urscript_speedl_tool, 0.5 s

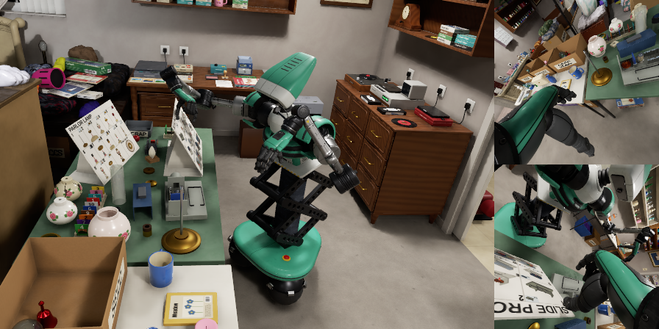R -233 671 1709, -7 94 -33, 98 1 -17, 42, tips 15 8 125, 15 85 126, 6 43 74, -10 40 66, -21 39 59. L 138 654 1271, -1 100 0, 78 1 62, 96, tips 15 12 123, 21 -106 124, 4 -106 125, -13 -107 122, -28 -104 102. Base. Camera 1701, 4 46 89, 100 -8 0

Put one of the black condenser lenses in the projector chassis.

speedl(in_tool([0.209, -0.039, -0.025, 0.09, 0.13, 0.52]), a=5) # right
rq_move(144) # right
set_thumb([0.000, 0.000, 0.000]) # right
set_index([0.000, 0.000, 0.000]) # right
set_middle([0.000, 0.000, 0.000]) # right
set_ring([0.000, 0.000, 0.000]) # right
set_little([0.000, 0.000, 0.000]) # right
speedl(in_tool([0.000, 0.000, 0.000, 0.00, 0.00, 0.00]), a=5) # left
rq_move(0) # left
set_thumb([0.000, 0.000, 0.000]) # left
set_index([0.000, 0.000, 0.000]) # left
set_middle([0.000, 0.000, 0.000]) # left
set_ring([0.000, 0.000, 0.000]) # left
set_little([0.000, 0.000, 0.000]) # left
set_base([0.000, 0.000, 0.000])
